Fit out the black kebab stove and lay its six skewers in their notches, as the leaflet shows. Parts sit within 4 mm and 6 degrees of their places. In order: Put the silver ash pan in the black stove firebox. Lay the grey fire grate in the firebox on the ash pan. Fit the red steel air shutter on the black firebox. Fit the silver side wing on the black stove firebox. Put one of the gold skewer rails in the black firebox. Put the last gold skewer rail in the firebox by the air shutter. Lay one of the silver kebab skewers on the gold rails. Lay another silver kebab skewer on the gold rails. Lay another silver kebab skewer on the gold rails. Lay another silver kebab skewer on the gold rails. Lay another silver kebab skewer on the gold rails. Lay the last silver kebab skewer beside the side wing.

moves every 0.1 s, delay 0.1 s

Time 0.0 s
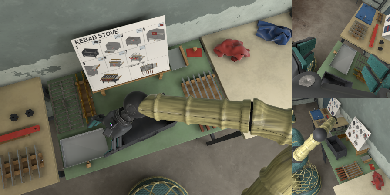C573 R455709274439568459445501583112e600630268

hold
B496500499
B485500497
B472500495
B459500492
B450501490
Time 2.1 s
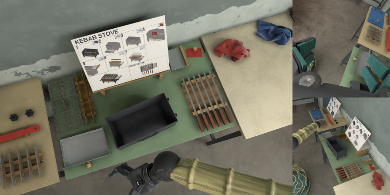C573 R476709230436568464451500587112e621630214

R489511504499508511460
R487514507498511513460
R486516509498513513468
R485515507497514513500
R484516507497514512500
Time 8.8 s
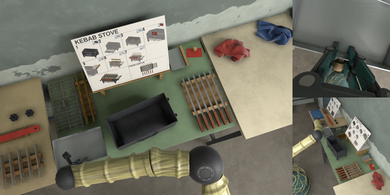C573 R424766252493598520596500529023e544679252

R529466472505498502500
R535475469505498502500
R540486469505497502500e533478495
R543496470505497501500
R546505474505498501500
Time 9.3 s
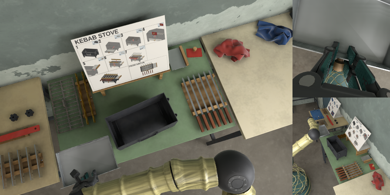C573 R440750237489596527594501533023e560663248

R547509478505498501500
R548513483504498501500
R549516489503499501500e536499503
R550519496
R549521500502499500500
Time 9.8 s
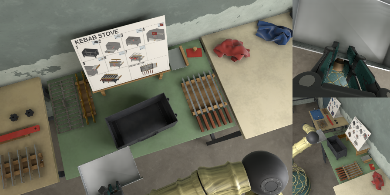C573 R466757226486593533593501537023e579659248

R547523504
R545524508502500500500
R543525513502500500500e539517505
R542526515
R540528518503500501500
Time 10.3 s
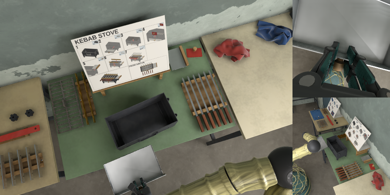C573 R494772231485593534592501538023e606668252

R537529520
R532529521503499501500
R527528522504498501500
R522525521505499501500
R516521517
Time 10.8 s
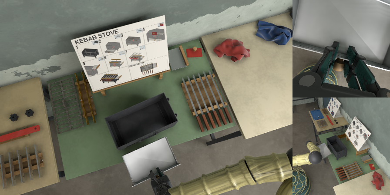C573 R512789243483591537591501541023e624681253

R509514513503499501500
R505509510503499501500
R503503505
hold
hold
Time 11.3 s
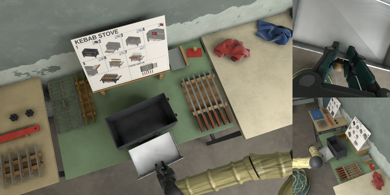C573 R516796248482590539591501541023e628685254

R499497499503500501500
hold
R499498502503500501500
R497498506504500501500
R496498509505500501500
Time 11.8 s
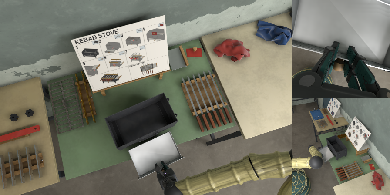C573 R515796249481589541591500541023e627685254

R496498509
R497499506
R498500503501500501500
R498499502499501500500
R497494505497501499500
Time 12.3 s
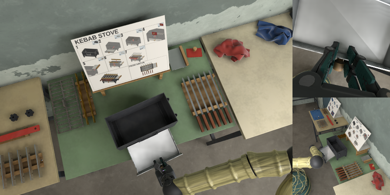C573 R514797253481589542591500541023e626685255

R496490507497500498500
R497490507497500498500
R497492505498500499500
hold
R500496500
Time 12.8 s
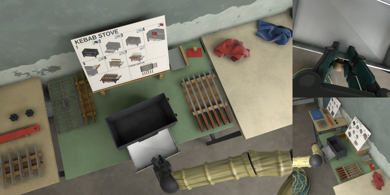C573 R512794256484592535591500541023e625682254

hold
hold
R500498500
R499497501501500500500
R497493507498500499500
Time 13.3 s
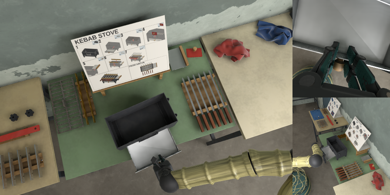C573 R512794256485593535591499541023e625682254

R493488513495500498500
R490486520494501498500
R488487524496501498500
R487491528499500499500
R487495530e491506505
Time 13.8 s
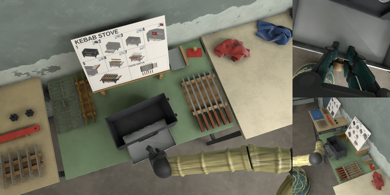C573 R507789267490597524591499541023e621679254

R488497526502500501500e493507505
R492497519e494504503
R495496509e496500501
R498496502e498498499
hold
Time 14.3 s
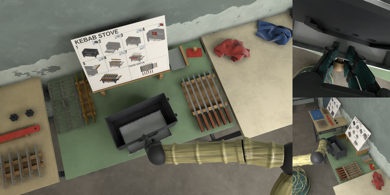C573 R503789276490596524591499541023e618682256

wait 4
R500497499
hold
hold
R500499500500500500511
hold
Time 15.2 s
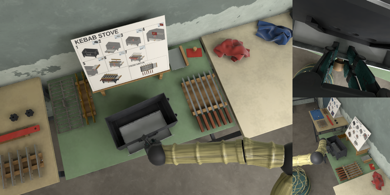C573 R503789276490596524591500541023e618681256

hold
hold
hold
hold
R499499499493500497500
R499498499487500494500
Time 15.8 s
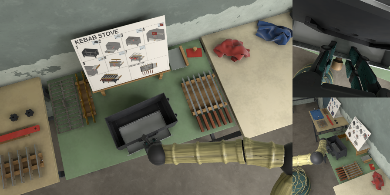C573 R503789276490596524591499541034e618682256

R499492500489500496500
R500485499
R501478498501500501500
R501477497505500502500
R502483495510500504500
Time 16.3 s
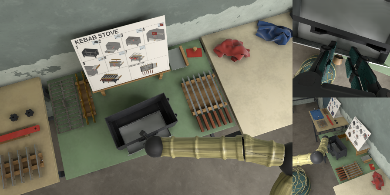C573 R503783276495599512591500541034e617680255

R504492491513500506500
R507499486514500506500
R508505484514500506500e512496494
R507510484513500506500e509503498
R506514486511500505500e505507502
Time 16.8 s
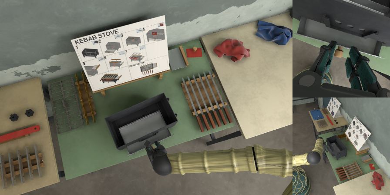C573 R506779270485593534591500541034e624674250

R504517490506500503500e500509504
R501518495e497511506
R499517502
R497514507
R495508512
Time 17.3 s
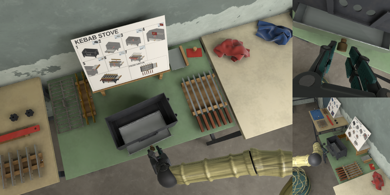C573 R507789267480588543591501541034e623680253

R492502518
R491499520
R491499520
R492500516
R494500511
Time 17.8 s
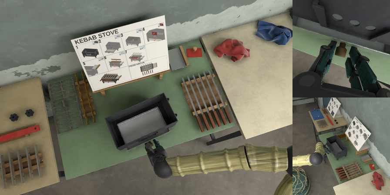C573 R504790275480588543591500541034e621681255

R496500507
R498500505
hold
R499499502
hold
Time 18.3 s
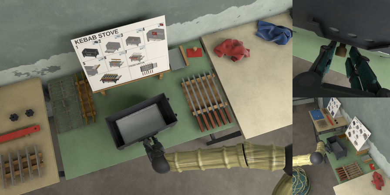C573 R502790279480588542591501541034e619681255

hold
R502492495501500500492
R504482487
R501473480
R495466479500501500500
R484462481
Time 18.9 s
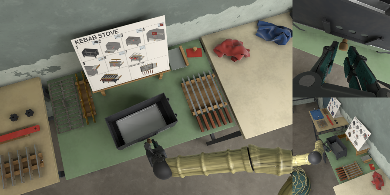C573 R502781273480588543591500541026e621676252

R475459484500501500500
R468459488500501500500e475477494
R464462494500501500500e471481496
R460468501500501500500e467485498
R457473507501501500500
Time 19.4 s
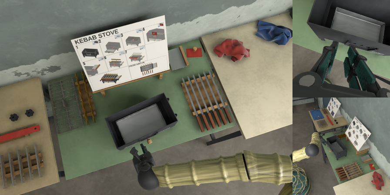C573 R487760267481588544592500539026e611663248

R454478513501501500500
R454482517500502500500
R456487520
R459491520501501501500
R468495516
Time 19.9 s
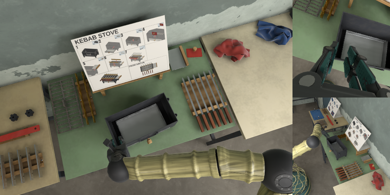C573 R462750275483588544593500537026e589660249

R478497510501501501500
R490498505
R498499502
hold
hold
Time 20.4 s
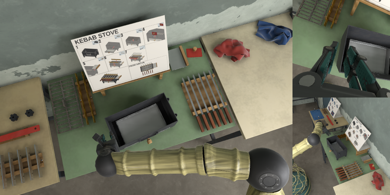C573 R455749279483588545594500535026e579661250

hold
hold
R500501500
hold
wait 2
B502500505
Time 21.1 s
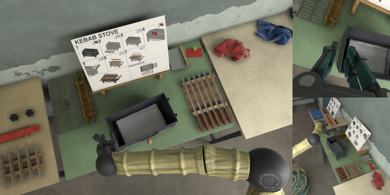C573 R454749279482587545593500536026e579661250

B506500519
R498501500 B512500537
B517501550
R497501500 B518501554
B516501548
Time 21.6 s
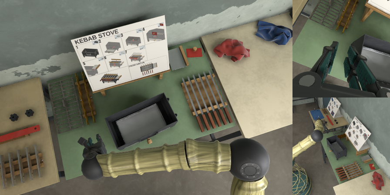C573 R436749275478587543589501545026e564661258

B512500535
R502499500 B506500517
hold
R503498500
hold
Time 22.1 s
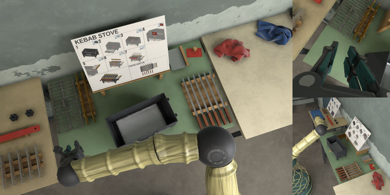C573 R418749268474587541584500554026e547661265

hold
hold
hold
R494504509500501500500
R487509520500503500500
